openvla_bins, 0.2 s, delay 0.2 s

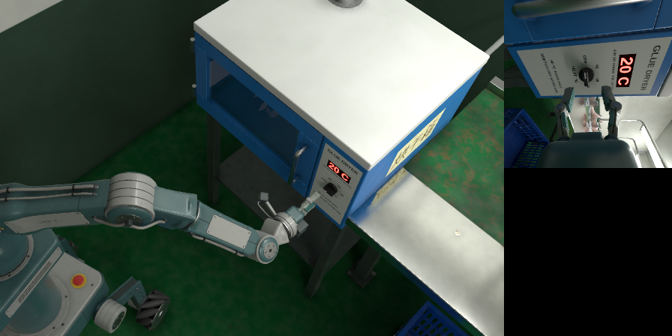R 160 85 1443, 70 -53 48, 15 -55 -82, 40. Base. Camera 2117, 6 -53 -84

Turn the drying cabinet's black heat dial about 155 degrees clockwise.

129 128 129 128 130 128 146 128 128 128
